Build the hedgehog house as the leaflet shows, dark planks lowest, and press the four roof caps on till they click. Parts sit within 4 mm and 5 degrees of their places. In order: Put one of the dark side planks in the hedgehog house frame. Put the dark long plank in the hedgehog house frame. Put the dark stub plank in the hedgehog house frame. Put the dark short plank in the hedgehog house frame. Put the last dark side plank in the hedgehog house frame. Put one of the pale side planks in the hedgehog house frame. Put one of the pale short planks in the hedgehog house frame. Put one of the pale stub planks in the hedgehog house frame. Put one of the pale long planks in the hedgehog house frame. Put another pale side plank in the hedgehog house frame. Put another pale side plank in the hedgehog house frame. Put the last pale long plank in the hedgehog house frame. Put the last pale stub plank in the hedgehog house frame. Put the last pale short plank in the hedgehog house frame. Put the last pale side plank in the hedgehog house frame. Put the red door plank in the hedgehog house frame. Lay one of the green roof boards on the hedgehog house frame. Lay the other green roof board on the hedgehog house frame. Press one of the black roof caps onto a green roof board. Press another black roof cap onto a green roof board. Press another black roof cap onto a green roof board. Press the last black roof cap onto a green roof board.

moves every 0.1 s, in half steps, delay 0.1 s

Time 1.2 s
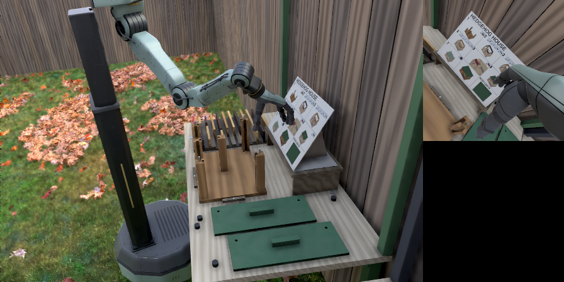C530 R545646535500600500593500537115t519487648i527625649m505626650r484626645e460624571

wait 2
Ri501500500m501500500r500488501
Ri502500500m502500500r500451492
Ri503500500m502500500r502430465
Rm502500500r503440438
Rr504472445
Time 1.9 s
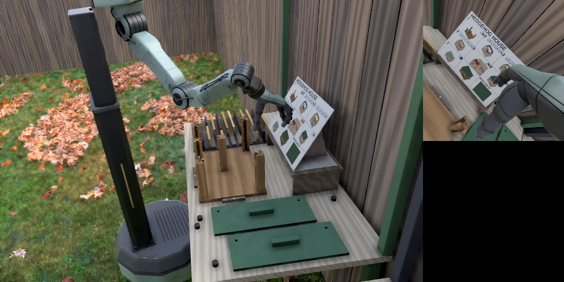C530 R545646535500600500593500537115t519487648i530625649m507626650r484563624e460624571

hold
Rr500500491
hold
B500500497
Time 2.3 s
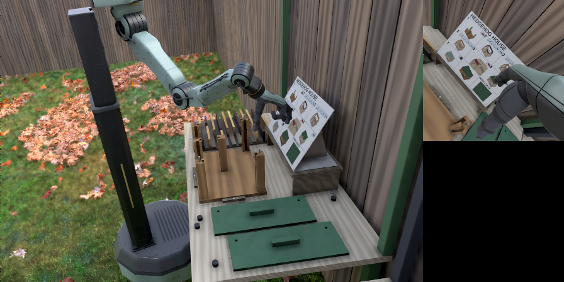C530 R545646535500600500593500537115t519487647i530625649m508626650r487548580e460624571

B501500490
B502500480
R498500498 B504500470
B505500462
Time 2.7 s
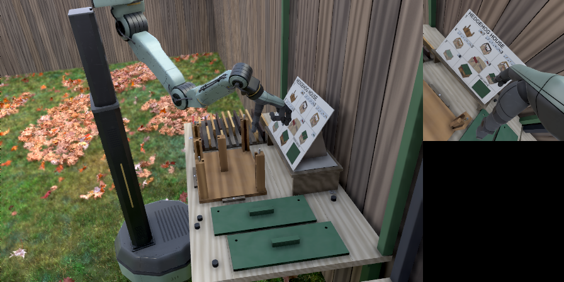C530 R542646529500600500594500534115t519487647i530625649m508626650r487548580e458624568

B505500455
B505500448
R498498498 B506500443
B507500440
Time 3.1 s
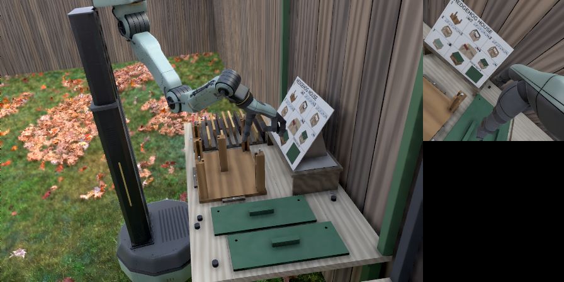C530 R530646507500600500598500519115t519487647i530625649m508626650r487548580e452624557

B507500438
B507500437
B507500439
B507500442
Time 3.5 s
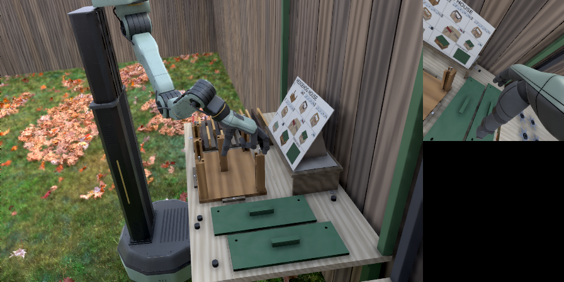C530 R509646482500600500600500500115t519487647i530625649m508626650r487548580e443624546

B507500446
B506500452
B505500459
R502500502 B503500467
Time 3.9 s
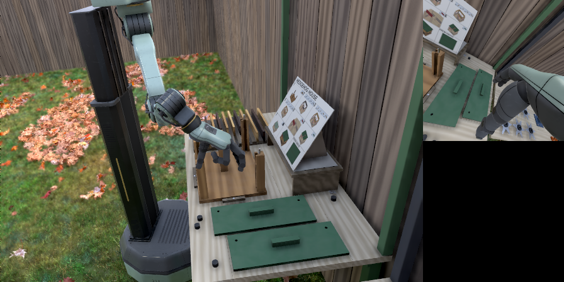C530 R491646466500600500599500485115t519487647i530625649m508626650r487548580e436624540

B502500476
B502500485
R502500502
R504500503 B498500495
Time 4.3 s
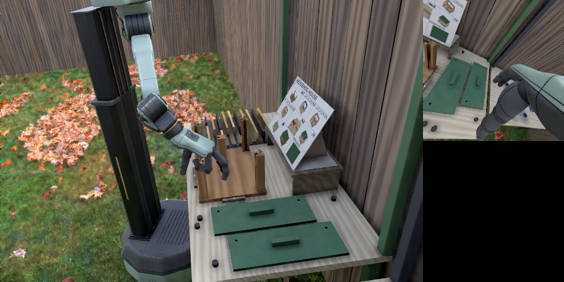C530 R480646458500600500597500478115t519487647i530625649m508626650r487548580e431624537

B493500488
B489500478
R492498499 B485500469
B482501461
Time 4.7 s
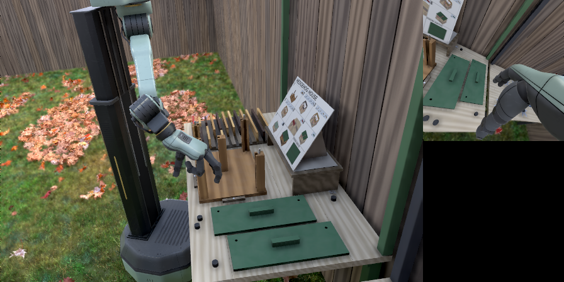C530 R469646455500600500596500473115t519487647i530625649m508626650r487548580e422624536

B479501454
R498498500 B476501450
B473501445
R496498501 B472501441
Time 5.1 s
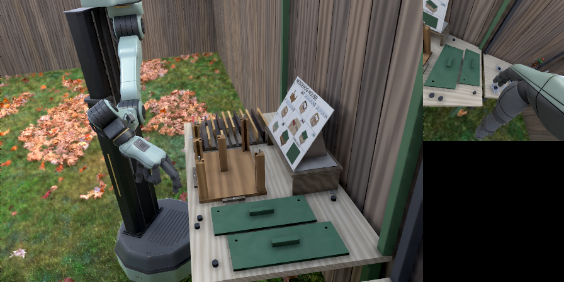C530 R434646449500600500591500459115t519487647i530625649m508626650r487548580e399624536

B471502437
B470502436
B470502438
B471502440
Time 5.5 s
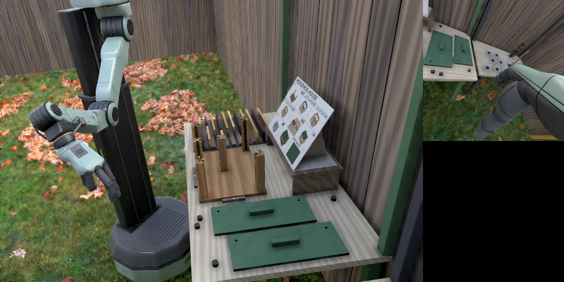C530 R387646448500600500581500442115t519487647i530625649m508626650r487548580e370624541

B473502441
B475502446
B476501451
B479501458
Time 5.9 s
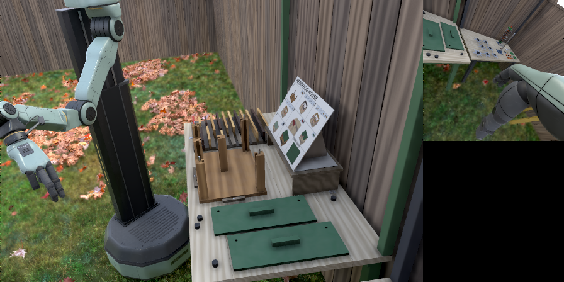C530 R346646456500600500569500428115t519487647i530625649m508626650r487548580e346624550

R504500501 B483501463
B487501470
R504500499 B491501479
R504500499 B495501489
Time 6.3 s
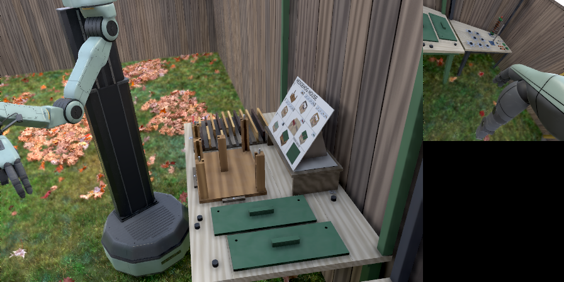C530 R324646464500600500562500421115t519487647i530625649m508626650r487548580e336624555

hold
R504500499
hold
hold
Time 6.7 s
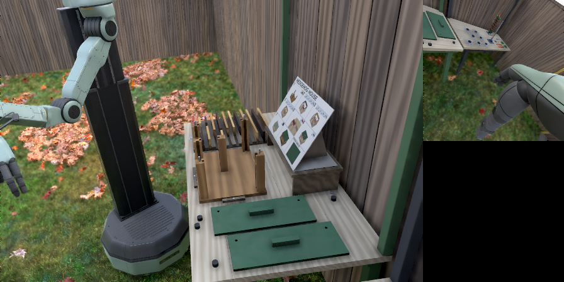C530 R321646465500600500561500420115t519487647i530625649m508626650r487548580e334624557

hold
R524502519500498500500t500503501i500495501m500497500 B500500500
R551506537500494500500t500506501i500491501m500494500
R574508551498490500500t500509501i500489500m500491500
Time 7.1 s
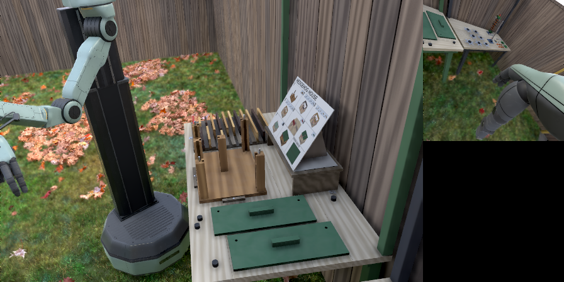C530 R323646467500600500561500421115t519487648i530624650m508625650r487548580e335625558

R587508560498490498500t500510500i500490500m500490500
R588510567500490498500t500510500i500490500m500489500
R588510567500488498500t500510500i500490500m500489500
R588510565500488498500t500511500i500489500m500489500
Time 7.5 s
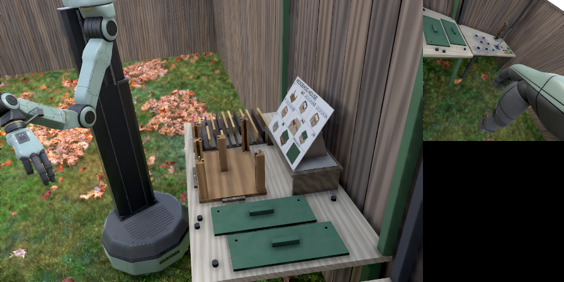C530 R341648480500600498567498425092t520500649i530609650m508613650r487548580e344637567

R588510565502490498500t500511500i500489500m500489500
R588510567502488498500t500511500i500489500m500489500
R587510569501488496500t500510500i500489500m500489500
R587510569501490496500t500510500i500489500m500489500
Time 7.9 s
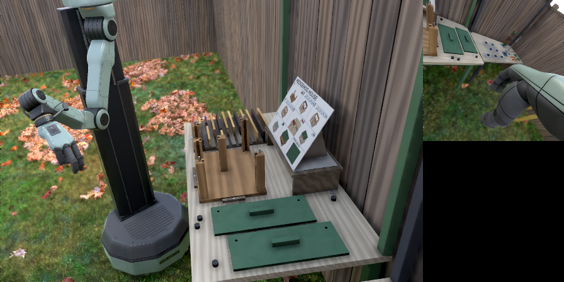C530 R363651496501600498574498432062t520515649i530594650m508597650r487548580e356647581

R585510568500488498500t500509500i500489500m500489500
R585510568500488498500t500509500i500489500m500489500
R585510570501488496500t500510500i500489500m500489500
R585510572501488496500t500510500i500494500m500489500
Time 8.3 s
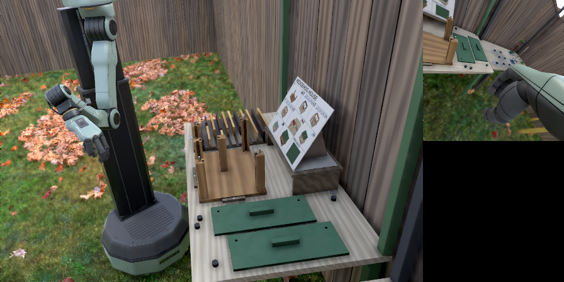C530 R382653511502600497579496439036t520526649i530580650m508583650r487548580e364653594

R583510572500490498500t500511500i500495500m500495500
R581510572500490498500t500503500i500499500
R581510574501488496500t501509497i500493498m500495498r500501498
R580508576501488496500t500501500i500499500m500498500r500501500
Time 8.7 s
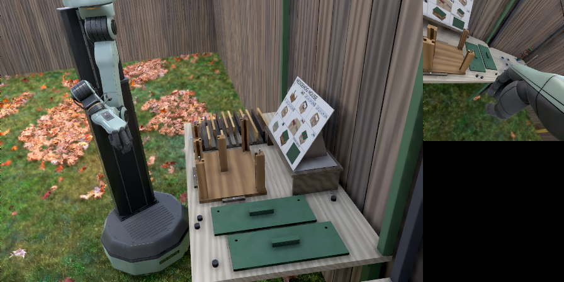C530 R398655526503600496583496444020t520536649i530574650m508576650r487548580e368656604

R578510575501488496500t500501500m501500500
R576510575501488496500t500510498i499496499m500496499r500500499
R576510577500490498500t499499500i500501500m500499500r500499500
R576510579500490498500t500501500i501500500
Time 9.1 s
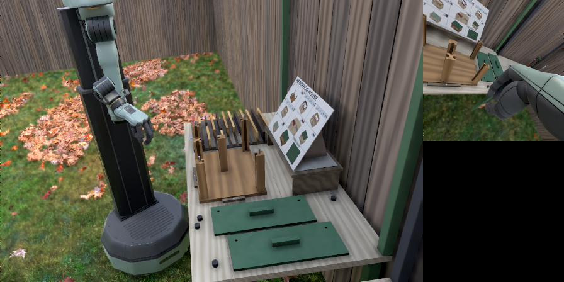C530 R418657545505600496588494453009t520543647i530570649m508572649r487549579e369658621

R574510579501488496500t499496502i501503501m500502501r500500501
R570510578501488496500t500499501
R566508576501490496500i500501500
R565508574501490496500
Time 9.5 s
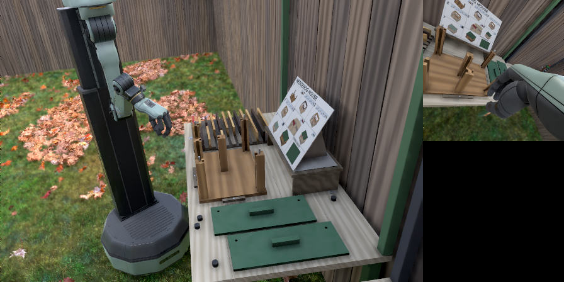C530 R432659560506600497591493459014t519540649i531572650m508573650r487548580e366658628

R563510573501490496500
R560510575501490496500
R560508575501490496500
R558508575500490498500
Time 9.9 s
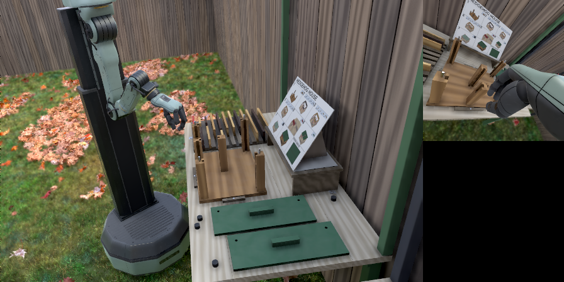C530 R448661579508600497594492467014t519540649i531573650m508573650r487549580e360658631

R556510574500490498500
R558510577501490496500
R560510581503490496500
R559508585503490496500
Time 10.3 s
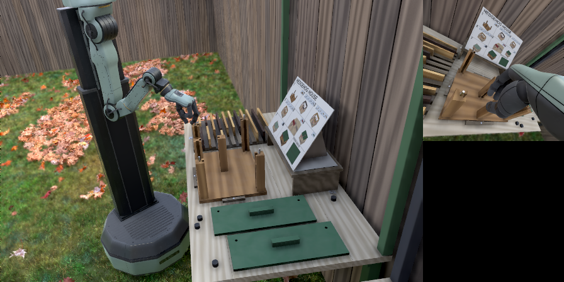C530 R460663596509600497596491474014t519540649i531573650m508573650r487549580e360658628

R561514587500490498500
R560520589500488498500
R558528589501488496500
R556532589501490496500
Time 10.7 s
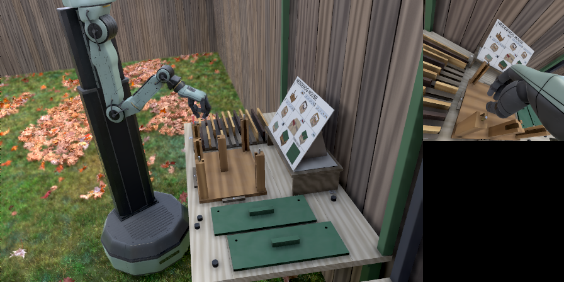C530 R473667616510599497598490482014t519540649i531573650m508573650r487549580e365658625

R554536590502490498500
R554536588502490498500
R554538588503488496500
R554538590501488496500
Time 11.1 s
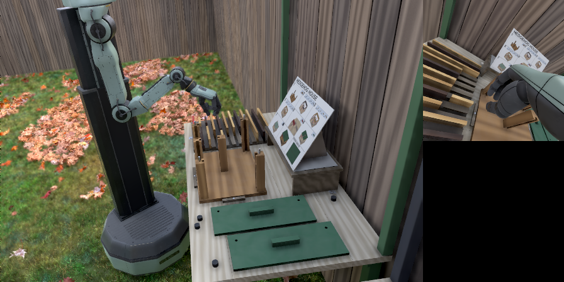C530 R484673633511599498599489489014t519540649i531573650m508573650r487549580e371658625

R552536590500490498500
R552536592502490498500
R552536590503490496500
R552536592503490496500
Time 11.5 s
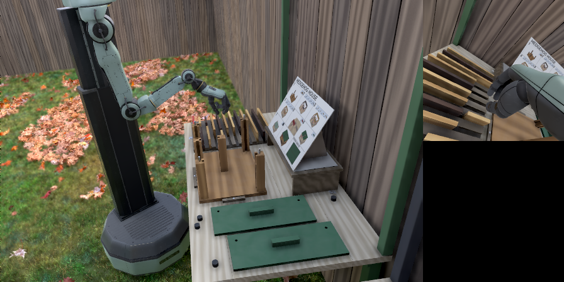C530 R495682653512599499599488497014t519540649i531573650m508573650r487549580e380657628

R550536592503490496500
R550536592500490498500
R550536590500490498500
R549534587503490496500
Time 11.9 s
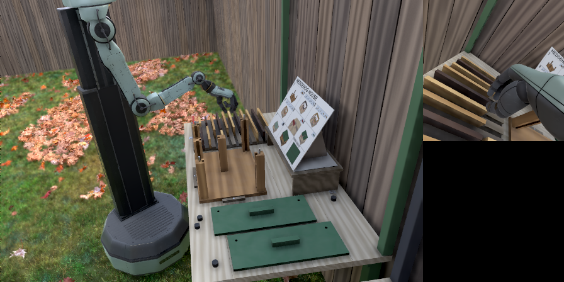C530 R508691677513599500599487505014t519540649i531573650m508573650r487549580e395654637

R538528574503490496500
R531520555
R518512531502496498500
hold
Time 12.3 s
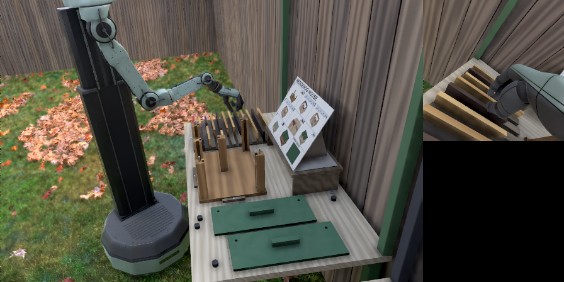C530 R515697691515599501598485511014t519540649i531573650m508573650r487549580e402651643

R502500500500500500500
hold
R500502500
R504520499
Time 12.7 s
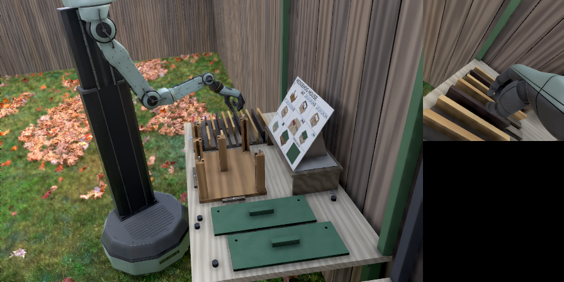C530 R516697692515599501598485511014t519540649i531573650m508573650r487549580e402650643

R508542497
R506552497
R504550499
R502540498
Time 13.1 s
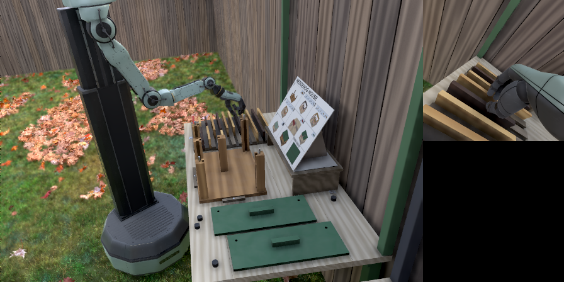C530 R517706691514599501598486511014t519540649i531573650m508573650r487549580e403650643

R500528498
R498516500
R498506500
hold
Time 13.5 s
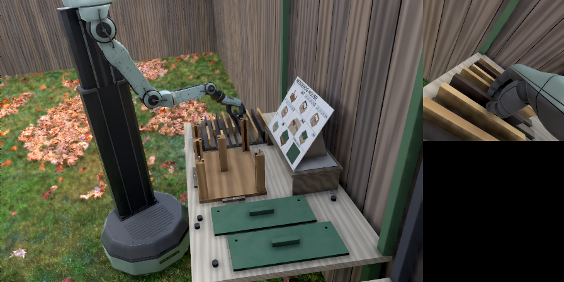C530 R517711691515599501598485511014t519540649i531573650m508573650r487549580e404650643

hold
R500502500t500501500i500499500m500499500
Rt500505500i500496500m500496500
Ri500495500m500495500
